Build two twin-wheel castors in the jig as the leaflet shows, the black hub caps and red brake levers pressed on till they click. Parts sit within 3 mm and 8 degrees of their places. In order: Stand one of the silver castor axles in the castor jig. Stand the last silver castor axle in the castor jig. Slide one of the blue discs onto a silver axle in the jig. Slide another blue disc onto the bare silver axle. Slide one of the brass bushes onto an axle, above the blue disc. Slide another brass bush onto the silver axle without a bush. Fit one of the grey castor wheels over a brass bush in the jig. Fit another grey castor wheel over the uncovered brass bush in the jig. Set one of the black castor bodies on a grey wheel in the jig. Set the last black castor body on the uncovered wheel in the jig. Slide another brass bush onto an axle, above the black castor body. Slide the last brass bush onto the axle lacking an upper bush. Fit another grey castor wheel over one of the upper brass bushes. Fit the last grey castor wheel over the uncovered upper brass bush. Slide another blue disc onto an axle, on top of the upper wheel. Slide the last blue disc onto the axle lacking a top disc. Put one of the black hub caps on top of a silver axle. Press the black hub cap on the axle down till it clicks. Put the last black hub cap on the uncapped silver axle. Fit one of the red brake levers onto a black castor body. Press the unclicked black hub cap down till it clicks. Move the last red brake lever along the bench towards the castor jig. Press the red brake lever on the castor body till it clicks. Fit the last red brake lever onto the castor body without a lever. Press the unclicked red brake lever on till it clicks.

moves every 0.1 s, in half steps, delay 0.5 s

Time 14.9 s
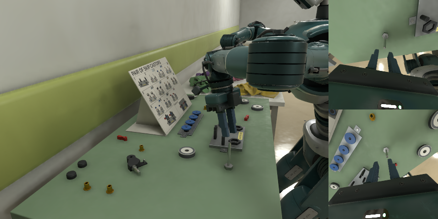C519 R567582529500600500584500555026e616520585 L542585415517597481576500564026e540521351

hold
L499512502
L501528504
L501548503
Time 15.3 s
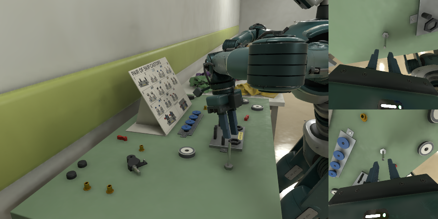C519 R569586530500600500587500549026e618522586 L542585414517597480577500564026e540522351

L499558502
L500552500
L500536500
L500516500
L500506500
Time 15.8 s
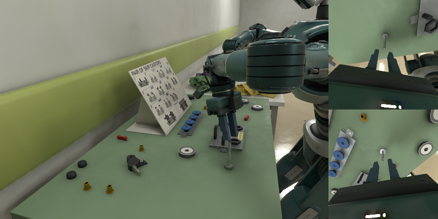C519 R569586530500600500587500550026e618522586 L542588415517597480577500564026e539522351

L500500500
L500500500500500500474
hold
hold
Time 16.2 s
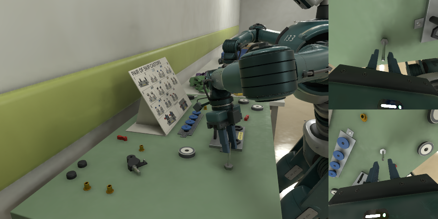C519 R569586530500600500587500550026e618522586 L542598415517597480577500564026e538526353

hold
hold
hold
hold
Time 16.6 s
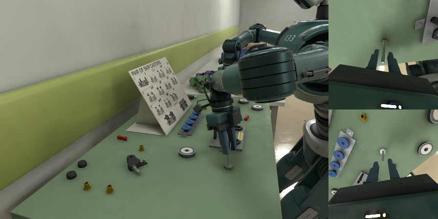C519 R569586530500600500587500550026e618522586 L542599415517597480577500564022e538526353

hold
L501490503e498490506
L502478507500502500500
L510472528500504500500
L519470550500506500500
L529472573500506500500
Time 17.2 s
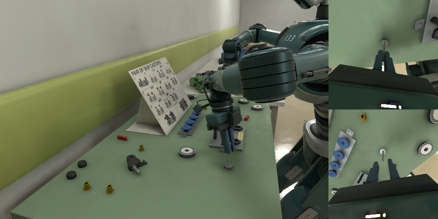C519 R569586530500600500587500550026e618522586 L542599415517597480577500564007e538526353

L535474587500506500500
L539480595500508500500e446476613
L539486595500508500500e455478618
L534492589501506498500e468484610
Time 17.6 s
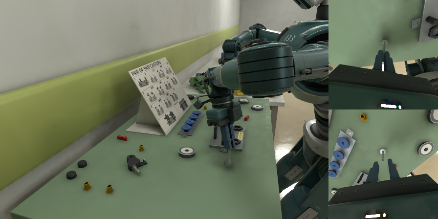C519 R569586530500600500587500550026e618522586 L543595417516597480578500563007e536524355

L531498579501506498500
L522506556
L513510532502504501500
L505510512
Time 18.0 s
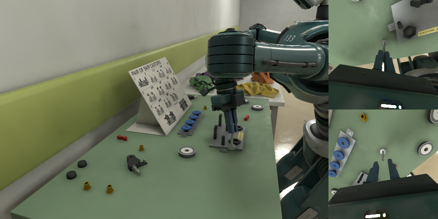C519 R569586530500600500587500550026e618522586 L550590434515597479581501559007e525520374

hold
hold
hold
hold
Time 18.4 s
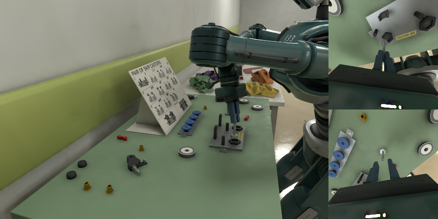C519 R569586530500600500587500550026e618522586 L556590450515596478583500555007e520518395

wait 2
R497512503 L501508498
R496526505 L503516499500502500500
R499546504 L503518499
R499556502e492516499 L500516500
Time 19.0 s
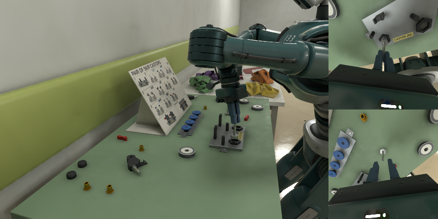C519 R569586530500600500587500550026e618522586 L557591451514597478584500555007e520519397

R500550500 L500514500
R500534500 L500512500
R500516500 L500508500
hold
R500500500
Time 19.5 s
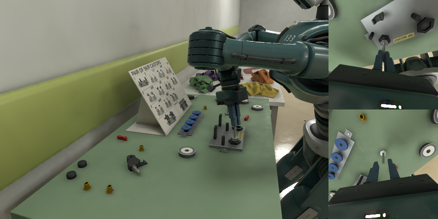C519 R569591531500600500587500550026e617524586 L557593451514597478584500554007e519520397

R500500500499500502474
hold
hold
hold
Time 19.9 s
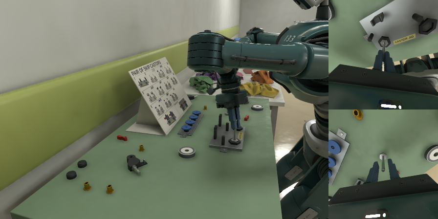C519 R569599531500600500587500549026e616527586 L557596451514597478584500554007e519522397

hold
hold
hold
hold
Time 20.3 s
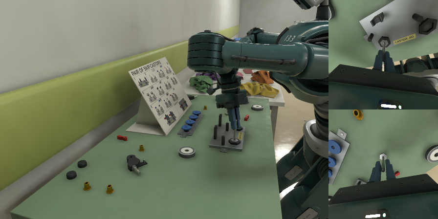C519 R569599531499600500587501549010e616527586 L557596451514597478584500554007e519522397

L500500500500500500513
hold
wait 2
L500492500
L500480500
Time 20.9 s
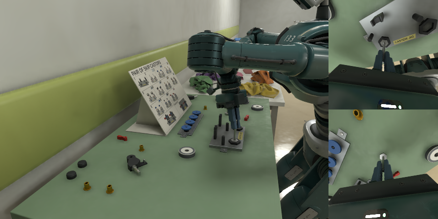C519 R569599531499600500587501549007e616527586 L557596451514597478584500554007e519522397

L498464499
L496454501
L480456510502506501500
L453468522506514502500
R499494497 L427480537510520503533
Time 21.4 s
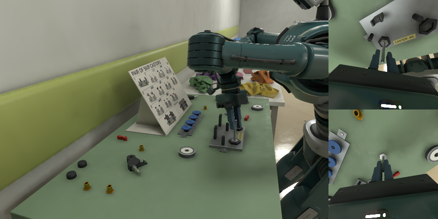C519 R569599531499600500587501549007e616527586 L557595451514597478584500554020e519521397

R500482494 L409486548511526506500e501490511
R499474472501502498500 L402488556511530506500
R498472442 L400488560513530506500
R495472412500502500500 L402490563513530506500
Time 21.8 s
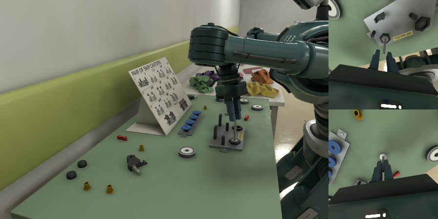C519 R569599531499600500587501549007e616527586 L556588451514597478585500553020e520517396

R495474393500502500500 L401490565515532505500
R495480387500504500500e388480436 L410488563515534505500
R494484382e388480424 L422486559516534503500
R493488386498504499500e399486417 L445486547514528502500
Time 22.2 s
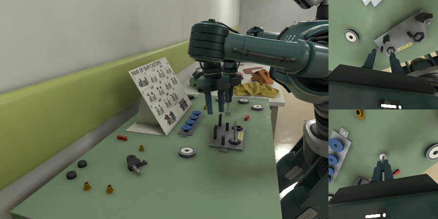C519 R569595528499600500587500549007e615525586 L538583461507598484593499537043e520516397

R496494389e409496411 L469486532510520503500
R497502411e432502425 L489490515506510502500
R498510441499502502500
R497510470 L501498503
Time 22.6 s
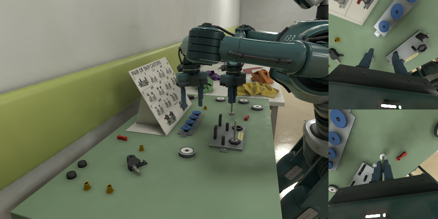C519 R568590508500600501588500547007e594522576 L518581474502600493599499515053e519518403

R499506489
R501502498498500499500
L500500500
hold
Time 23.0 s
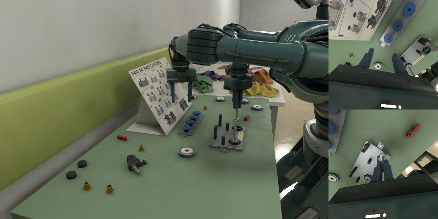C519 R567589486500600501589499546007e576520559 L510579481500600500600500500053e519519407

hold
hold
hold
R499506497
